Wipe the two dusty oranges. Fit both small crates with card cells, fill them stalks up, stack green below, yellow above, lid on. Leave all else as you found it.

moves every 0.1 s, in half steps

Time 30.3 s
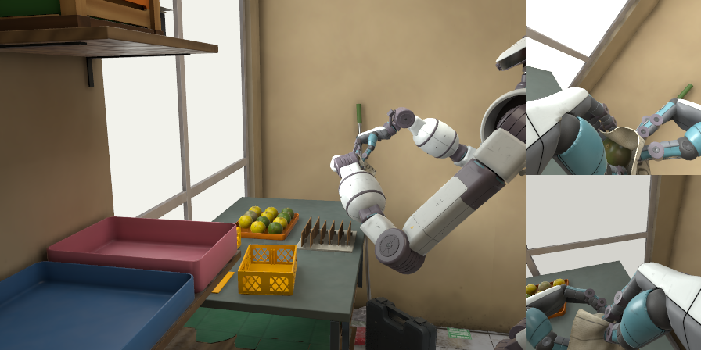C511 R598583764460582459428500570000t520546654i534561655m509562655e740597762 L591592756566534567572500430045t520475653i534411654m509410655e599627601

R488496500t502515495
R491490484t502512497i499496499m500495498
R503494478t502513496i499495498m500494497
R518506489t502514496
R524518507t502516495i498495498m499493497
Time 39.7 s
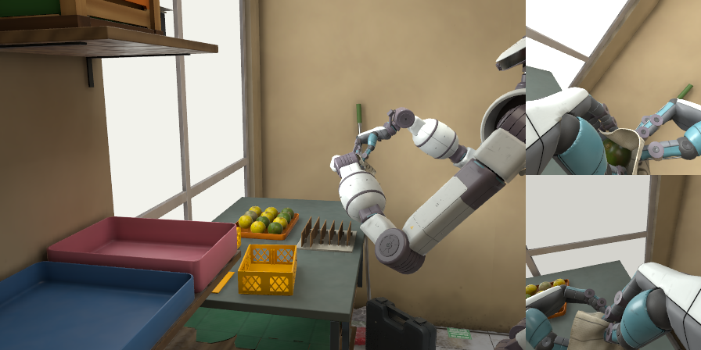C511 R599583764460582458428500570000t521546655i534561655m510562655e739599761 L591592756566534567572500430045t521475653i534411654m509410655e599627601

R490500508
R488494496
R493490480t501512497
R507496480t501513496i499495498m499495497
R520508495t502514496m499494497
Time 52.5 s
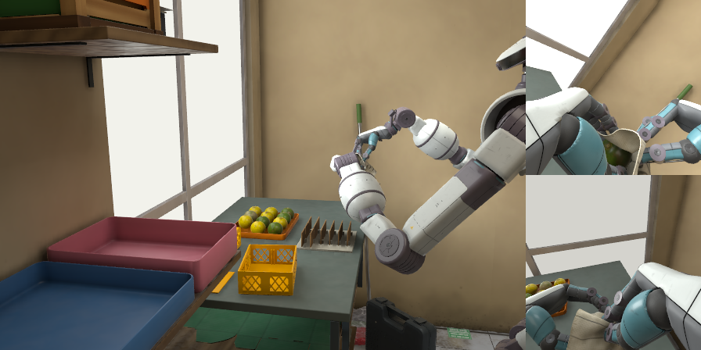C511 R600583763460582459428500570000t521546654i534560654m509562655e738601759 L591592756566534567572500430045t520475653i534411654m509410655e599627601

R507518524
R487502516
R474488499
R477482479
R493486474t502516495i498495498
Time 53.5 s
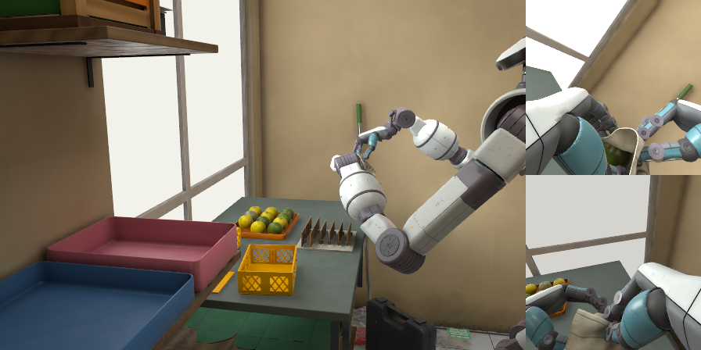C511 R599583764460582459428500570000t521547654i535561655m509562655e738601759 L591592756566534567572500430045t521475653i534411654m509410655e599627601

Rt501511497i498496499m499495498
hold
Rt501512496m499494497
Rt502513496
hold
hold
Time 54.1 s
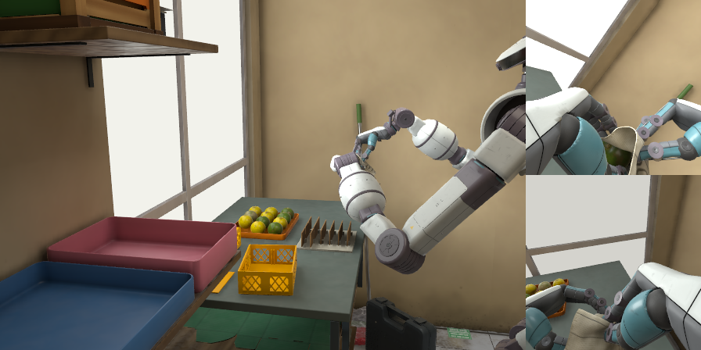C511 R599583764460582459428500570000t520546654i534560654m509562655e737601759 L591592756566534567572500430045t521475653i534411654m509410655e599627601

Rt502514496i499496498
R502494502
R510478508
R519458515t502515496i498496499 L492500496498500502500
R527442523m500494497 L471502483494502508500
R529436525 L445502468489502514500
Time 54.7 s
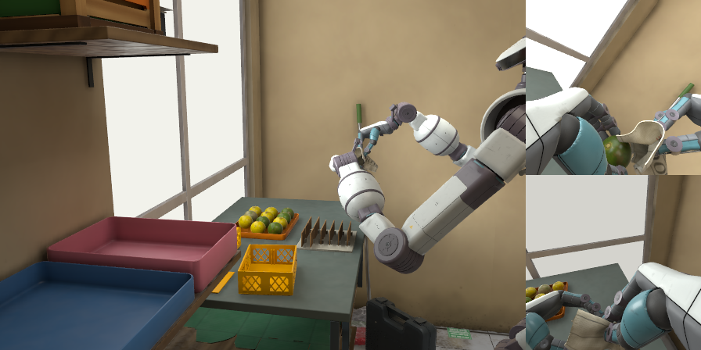C511 R602576767460582459428500570000t520547654i534561655m509562655e738597762 L589592755565537566571500430045t521476653i534411654m509410655e597625600

R527438523i498494498 L424504455485504517500
R521450517 L412506449483504521500
R515462515t502515495 L406506446481506521500
R512474512 L406506448481506521500
Rt502516495 L406506448481504523500
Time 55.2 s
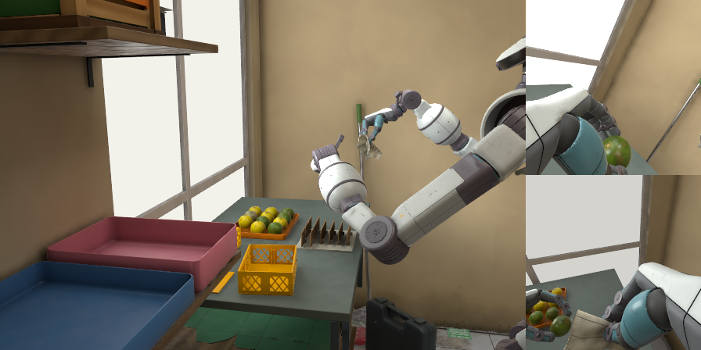C511 R607564771460582459428500570000t521547654i534561655m510562655e739591765 L567594742559557557568502427045t521476653i534411654m509410655e584613592

L406508448481504523500
Ri498494498 L406506446481504523500
Rm498493496 L408506446481506523500
Rt502517495 L408506446481506523500
Rm499492496 L408506448483504523500
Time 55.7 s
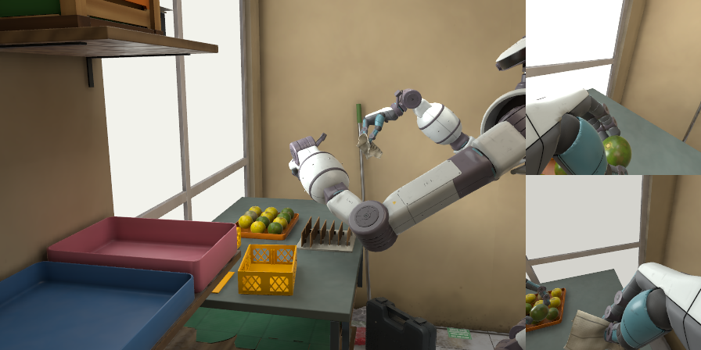C511 R607563772460582459428500570000t520547654i534561655m509562655e739591765 L542597728548576544564503423045t521476653i534411654m509410655e574601585

L408506448483504523500
L408508448481504523500
L408506448481504523500
L410510449481504523500e476456489
L408508448481504523500e478456491
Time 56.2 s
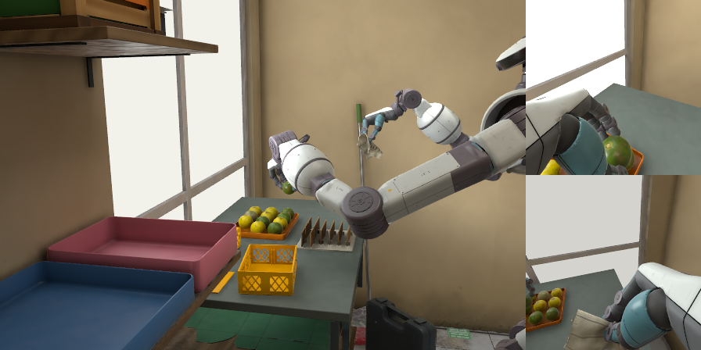C511 R607563772460582459428500570000t521547654i534561655m510562656e739591765 L518600713533590529560503420045t521476653i534411654m509410655e568590583

L408508448481504523500t501488498m500506498e480458495
L408508450483504523500
L410510449481504523500
L408508448481504523500
L410510449481504525500
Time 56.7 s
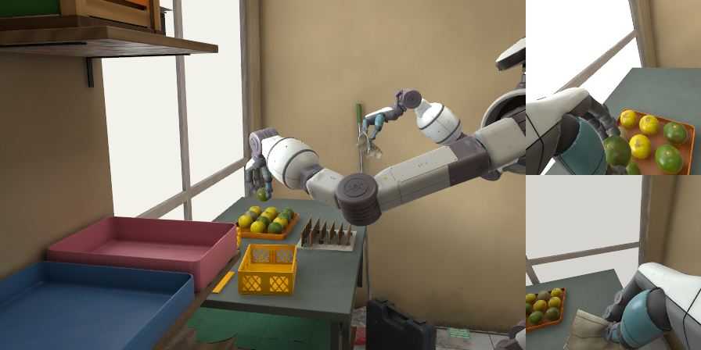C511 R607563772460582459428500570000t521547654i534561655m510562656e739591765 L493603699515598513556502418045t521475653i534411654m509410654e564580583

L412518451481504525500
L422526457483504523500
L443546468487504516500
L465556481494502510500
L484554493
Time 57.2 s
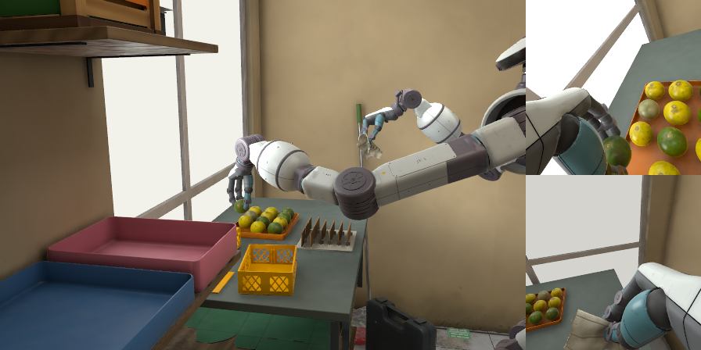C511 R607563772460582459428500570000t521547654i534561655m510562656e739591765 L476612688500600500553500415045t521475653i534411654m509410654e563578584

L496538498
R502498500 L500520500
hold
hold
hold
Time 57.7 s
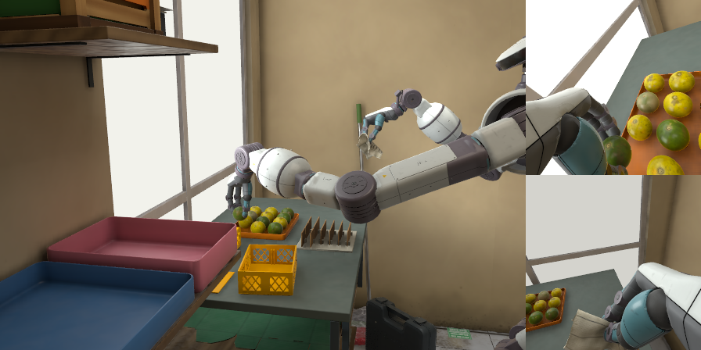C511 R608563772460582459428500570000t521547654i534561655m510562656e739591765 L475617688499600500553500416045t521475653i534411654m509410654e564580584

L500520502
L500542502e504510500
L500554502
L500546500
L502538500
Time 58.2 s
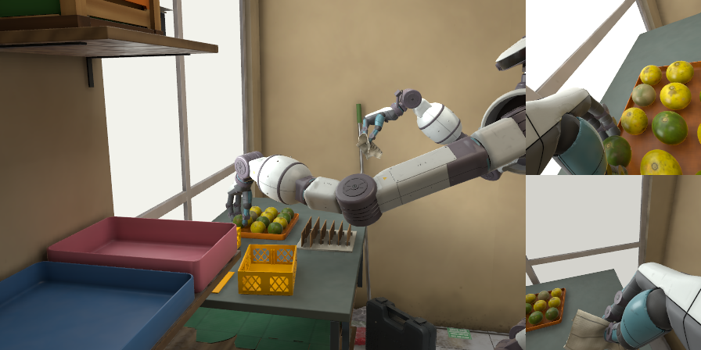C511 R607563772460582459428500570000t521547654i534561655m510562656e739591765 L475626689499600500553500416045t521475653i534411654m509410654e565583585

L502528500
L500514502
hold
L500500500
hold
Lt500491499i500504499m500505499
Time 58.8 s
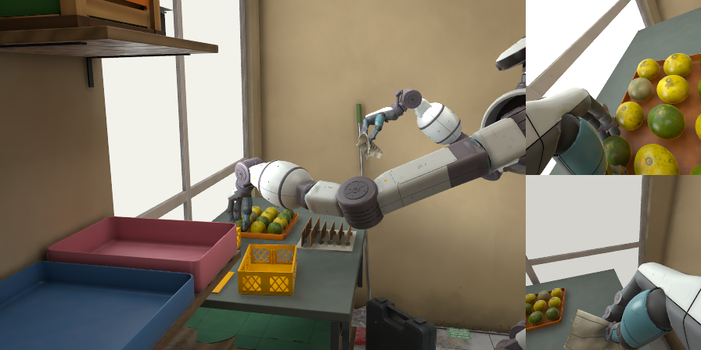C511 R607563772460582459428500570000t521547654i534561655m510562656e739591765 L475630688499600500554500416045t521475653i534411654m509410654e566584585

Lt500497500i500501500m500502500
L500498500t500501500i500499500m500499500
hold
L500500500i500499500m500499500
Lt500501500i500499500m500499500
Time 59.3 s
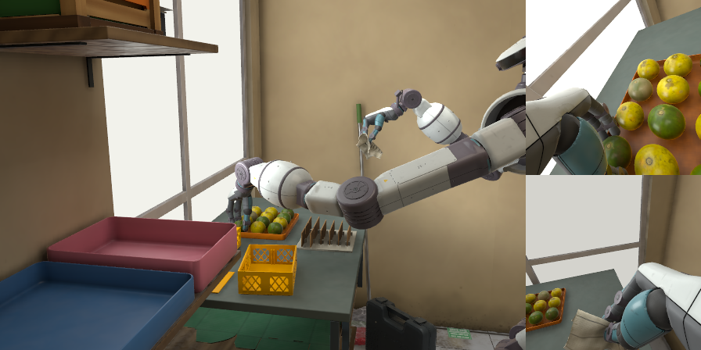C511 R607563772460582459428500570000t521547654i534561655m510562656e739591765 L475630688499600500554500416049t521478653i534409654m509408655e566584585

L500494500t500502500i500497500m500497500
L500470500t500506500i499493500m500493500
L502444504t501505500i500494500
L505422516500498500500t501502500i500496500m500497500
L509416534500494498500
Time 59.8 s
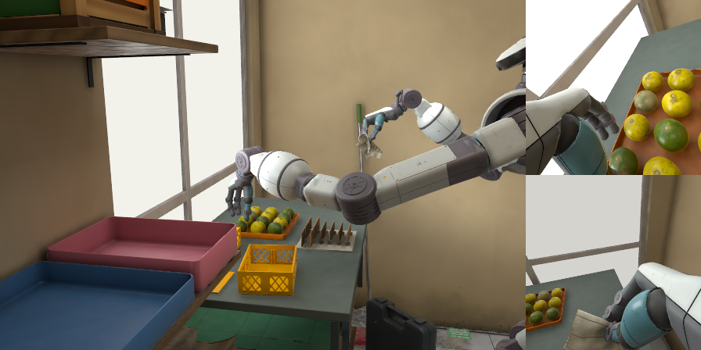C511 R607563771460582459428500570000t521547654i534561655m510562656e739591765 L475618690499600500554501416060t521483653i534403654m509402655e564581585

L515436567500492498500t500499500
L522466593500492500500e495478570
L526490607498492500500
L524496605500492500500
L523510591500494500500
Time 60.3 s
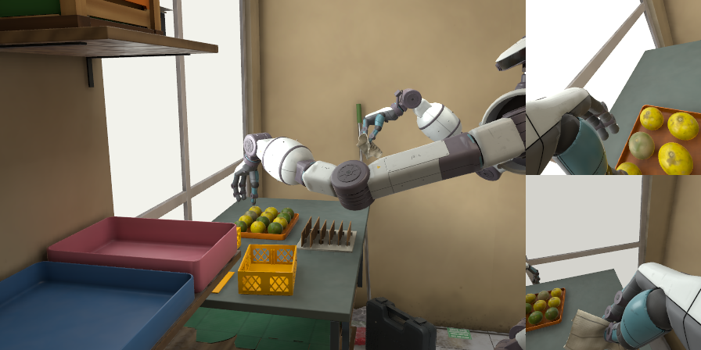C511 R607563772460582459428500570000t521547654i534561655m510562656e739591765 L481611714501600500560500420059t521482653i534402654m509402655e564576603

L517526571500494500500
L510534542
L503536518
L500524502
L500510500
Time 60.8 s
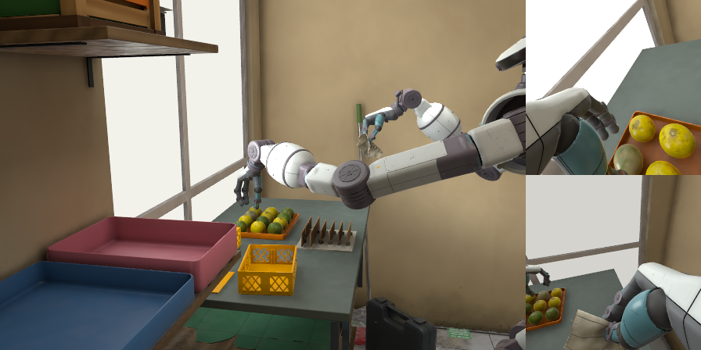C511 R607563772460582459428500570000t521547654i534561655m510562656e739591765 L483619722501600500562499422059t521482653i534402654m509402655e567577612

hold
hold
hold
hold
L500518498
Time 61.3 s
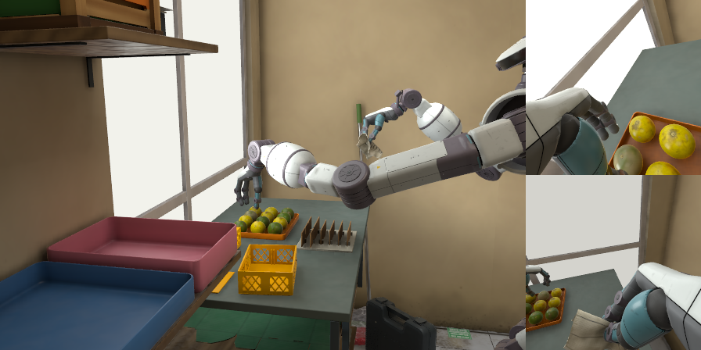C511 R607563772460582459428500570000t521547654i534561655m510562656e739591765 L483619722500600500562500421059t521482653i534402654m509402655e567577612

L500534498500500502500
L500548498
L500546500
L500540500
L500528500
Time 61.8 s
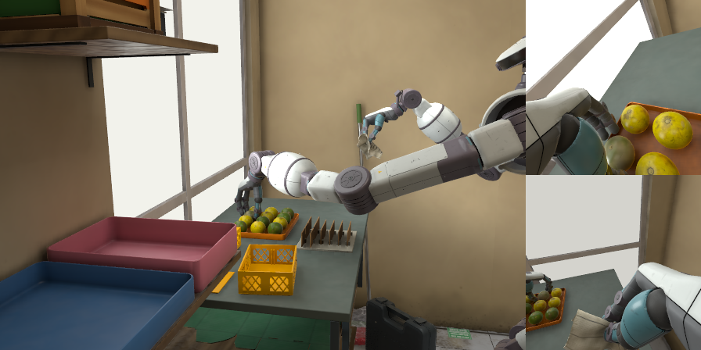C511 R607563772460582459428500570000t521547654i534561655m510562656e739591765 L483629722500600500562500421059t521482653i534402654m509402655e568582612

L500516500
hold
hold
hold
Le494490494
Le487474485
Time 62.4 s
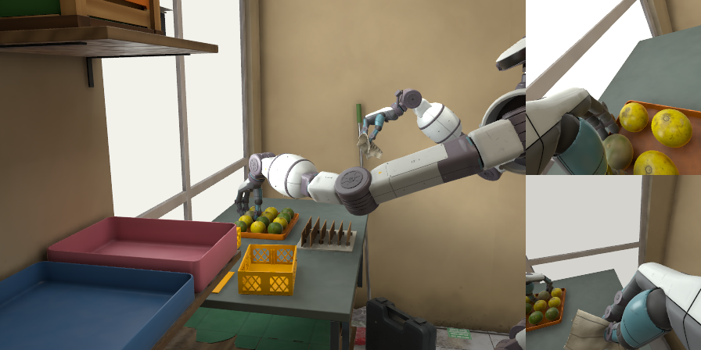C511 R608563772460582459428500570000t521547654i534561655m510562656e739591765 L483630722499600500562501421059t521482653i534402654m509403655e568582612

L500502500e483464481
Le483462483
L502502500e483462485
Lm501499500e484462487
Le486460491
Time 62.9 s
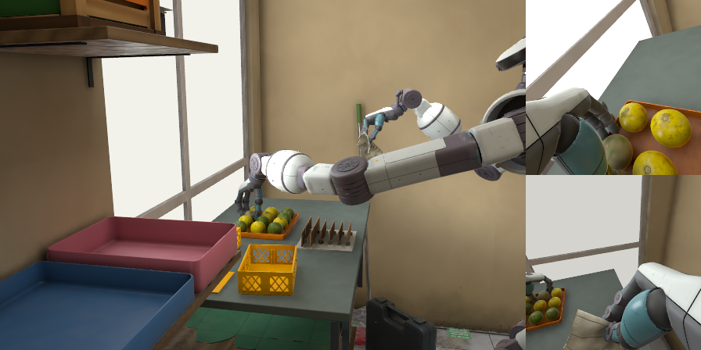C511 R608563772460582459428500570000t521547654i534561655m510562656e739591765 L483630722499600500562501422059t521482653i534402654m509402654e564572608

L500502500e488462494
Le488460496
Le488458498
Le490458500
Le492460502
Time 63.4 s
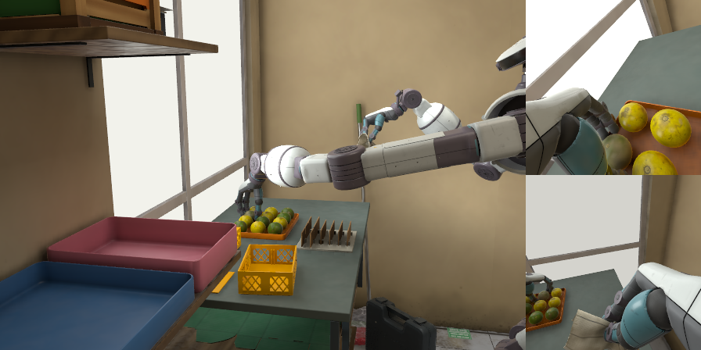C511 R608563772460582459428500570000t521547654i534561655m510562656e739591765 L483630722499600500562501422059t521482653i534402654m510402654e561562606

L500502502e494460504
Le494460506
Lm499500501e496464506
L500502500
Lm499499501
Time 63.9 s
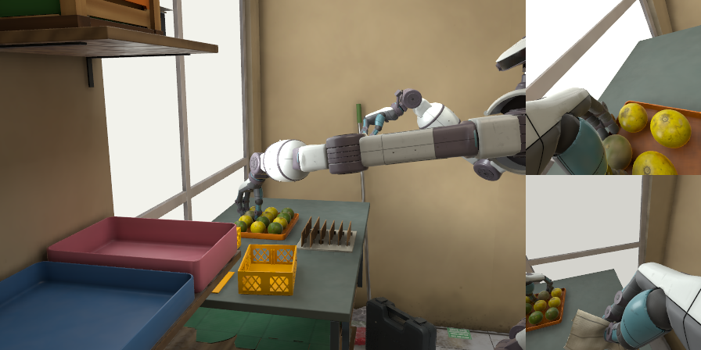C511 R608563772460582459428500570000t521547654i534561655m510562656e739591765 L483630722499600500562501422059t521482653i534402654m509402655e559553607

Lm500499500
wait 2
L500506500t500497500i500503500m500504500
R498502500 L500506500498500498500t500495500i500505500m500505500
Li500505500
Lt500496500i500505500m500505500
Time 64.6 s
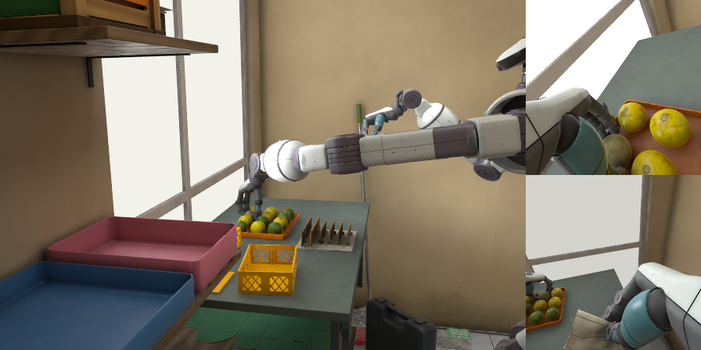C511 R607563771460582459428500570000t521547654i534561655m510562656e739591765 L483631722500600500562500422050t522478653i534407655m509407654e559553608

Lt500496500i500505500m500504500
Lt500501500i499500500m500499500
Lt500496500i500501500m500501500
L500496500t500492499i500503499m500502499
L500474500t501488498i500505499m500504499
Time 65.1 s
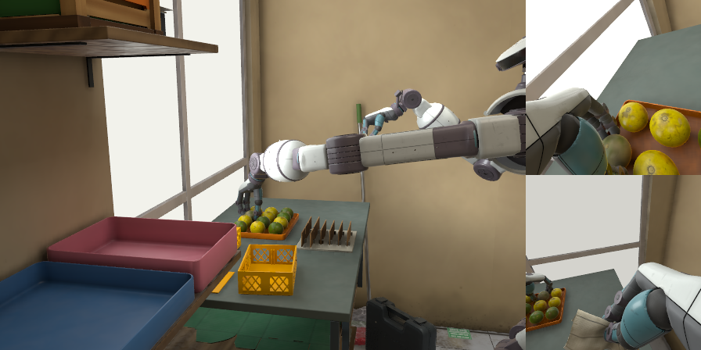C511 R607563772460582459428500570000t521547654i534561655m510562656e739591765 L483630722500600499562500422048t521476653i534409654m509408654e559553608

L500446500502500498500m500505499
L506414500508500492500t501489498i499507499m500506499e491462480
L516402503513500486500m500507499e491462474
L540412508519498479500e492472460
L569438517521496475500
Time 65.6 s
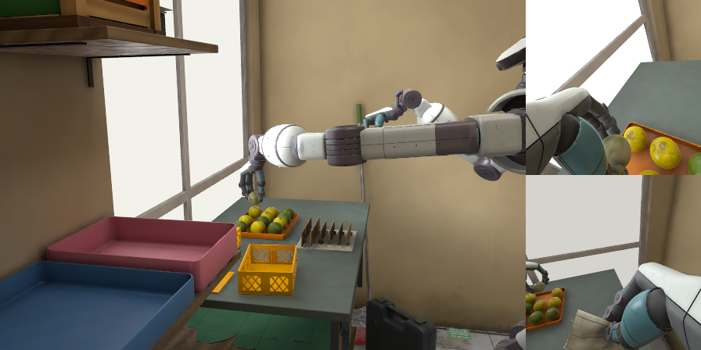C511 R607563771460582459428500570000t521547654i534561655m510562656e739591765 L489610723511599510563501422045t522475653i534410654m509409654e558546602

L587460521523496473500
L597476526523498475500
L601484526521498475500e498514456
L601484528521498475500e497508466
L603484528521498475500
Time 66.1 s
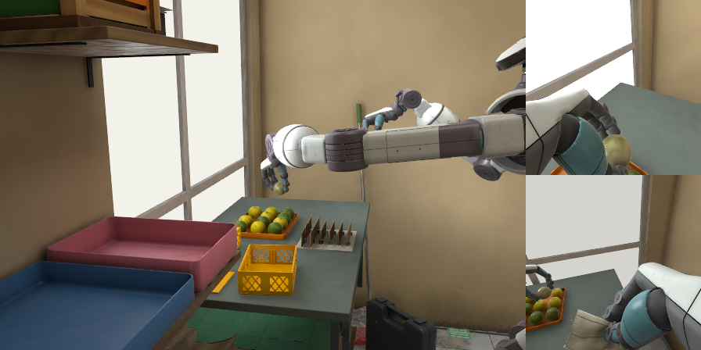C511 R607563772460582459428500570000t521547654i534561655m510562656e739591765 L514604731530591529565502424045t522475653i534410654m509410654e556547590

L603486528521496475500
L603486528521496473500
L601486526521498475500e501518478
L601486526521498475500e503518478
L601484528523498475500e503518486
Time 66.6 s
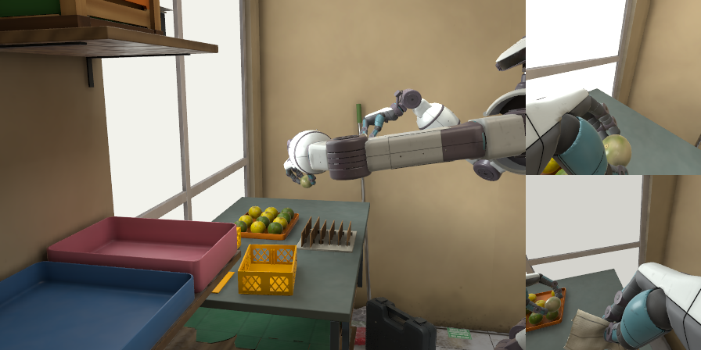C511 R607563772460582459428500570000t521547654i534561655m510562656e739591765 L541599739547576545568502427045t522475653i534410654m509410654e557552583

L601486528521498475500e502520490
L603488528521498475500e502522494
L603486528521498475500e504524498
R498500498 L601486528521498477500e504524502
R492516492 L601488528521496477500
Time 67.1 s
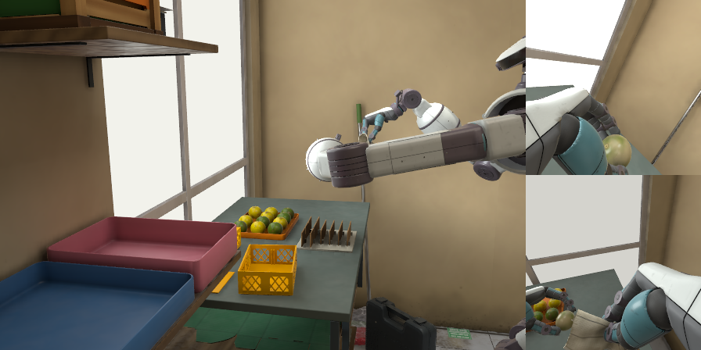C511 R607564771460582459428500570000t521547654i534561655m510562656e739591765 L568595747559555559570501429045t522475653i534410654m509410654e557557582

R485532483 L601490528521496477500
R479540479 L591488525519498479500
R477544477 L579490521517498481500
R477548475 L559492516515498485500
R479544477 L544496512510500488500
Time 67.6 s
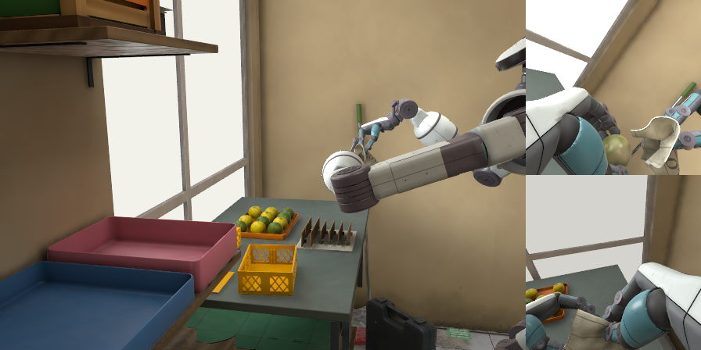C511 R602575766460582459428500569000t521547654i534561655m510562656e737597762 L588592754565536567572500431045t522475653i534410654m509410654e562574585

R483536481 L522496507
R486528487 L508498502
R492516492
hold
hold
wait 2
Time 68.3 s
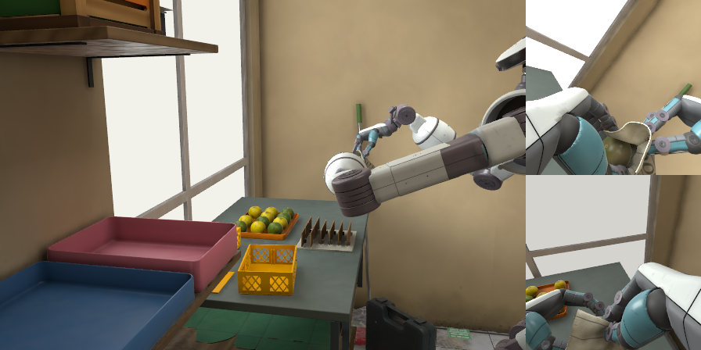C511 R599579763460582459428500570000t521547654i534561655m510562656e736600760 L590591754566534567572500430045t522475653i534410654m509410654e563577586

R498506498
R494512494
R492512494
R494508496
R494504502
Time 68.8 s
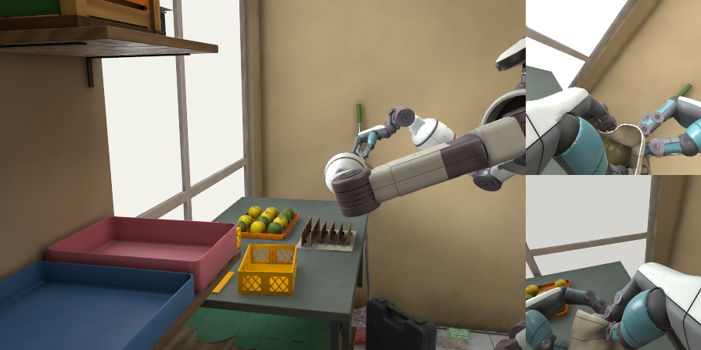C511 R598581762460582459428500570000t521547654i534561655m510562656e736601759 L590591754566534567572500430045t522475653i534410654m509410654e563577586

R492500508
R490492498
R493488482
R505496480
R520506493
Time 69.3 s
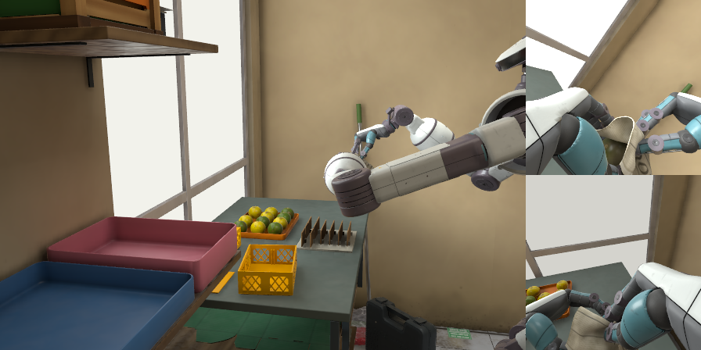C511 R597580761460582459428500570000t521547654i534561655m510562655e734601759 L590592754566534567572500430045t521475653i534410654m509410654e563577585

R524518513
R515520525
R493510520t502515495m499493496
R476494505
R475484485
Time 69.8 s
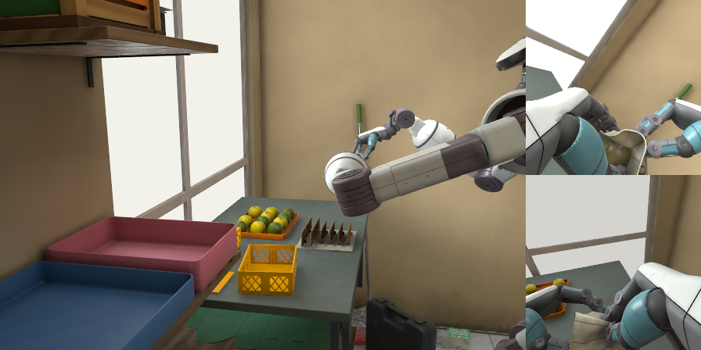C511 R599583764460582459428500570000t521547654i534561655m510563655e736602759 L591591754566534567572500430045t521475653i533410654m509410654e563577586

R485482471
R507494478t502516495
R522506495t502517495
R523520515
R513522525
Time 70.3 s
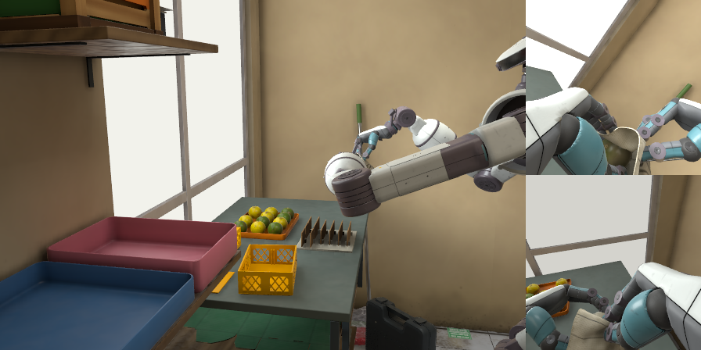C511 R599582761460582459428500570000t521547654i534561655m510563655e737602759 L590591754566534567572500430045t521475653i533410654m509410654e563577586

R493510520m498492496
R478494505
R477482485
R485482471
R505494478
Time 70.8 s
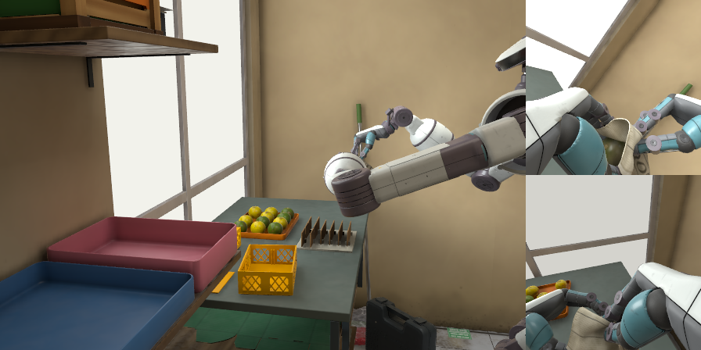C511 R596581761460582459428500570000t521547654i534561655m509563655e733601759 L590592754566534567572500430045t521475653i533410654m509410654e563577585

R522508495
R523520515
R513522525
R493508518t502515495
R478494505t502517494
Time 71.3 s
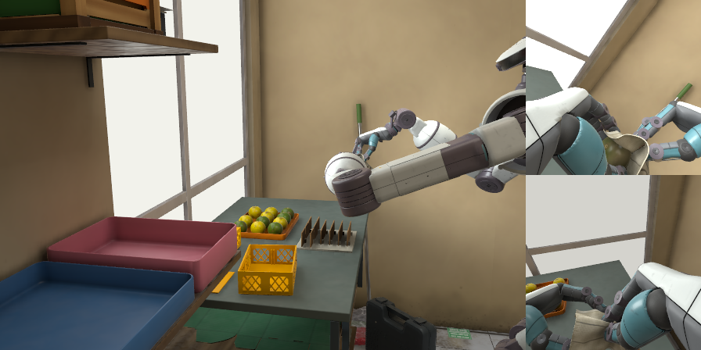C511 R599583764460582459428500570000t521547654i534561655m509563655e737602759 L590592754566534567572500430045t521475653i533410654m509410654e563577586

R476484487
R485482473
R505494478t502517495
R522508493
R524520513
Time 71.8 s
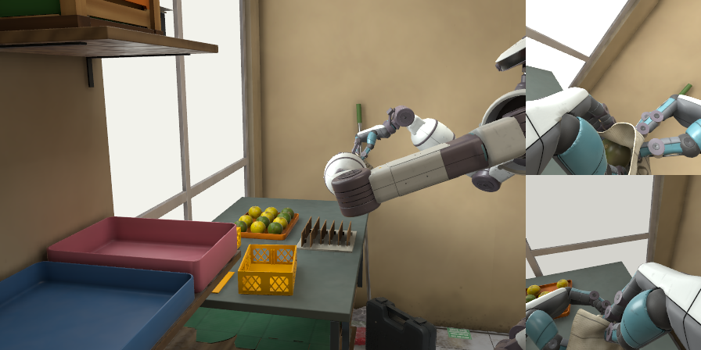C511 R597581760460582459428500570000t521547654i534561655m509562655e735602759 L590592754566534567572500430045t520475653i533410654m509410654e563577585

R513520525
R493510520
R478494505
R476484487
R485482473
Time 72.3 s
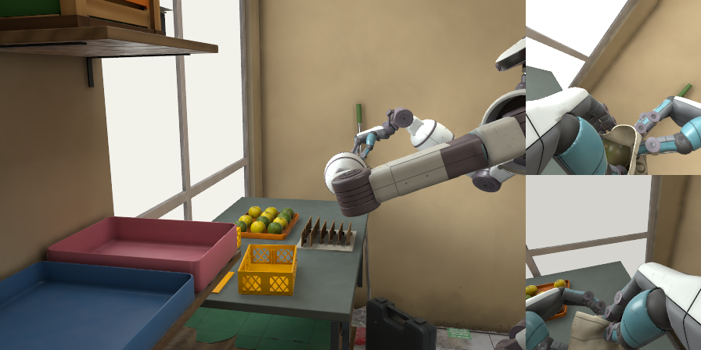C511 R597582763460582459428500570000t521547654i534561655m509563655e734602759 L590591754566534567572500430045t521475653i533410654m509410654e563577585

R505494478
R522508493
R524520513
R513522525
R493508520
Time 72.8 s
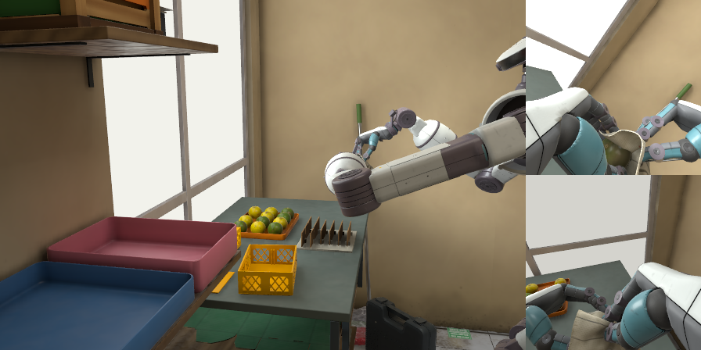C511 R600583763460582459428500570000t521547654i534561655m509563655e737603758 L591592754566534567572500430045t520476653i533410654m509410654e563577586

R478494505
R476484487
R485482473
R505494478
R522508493
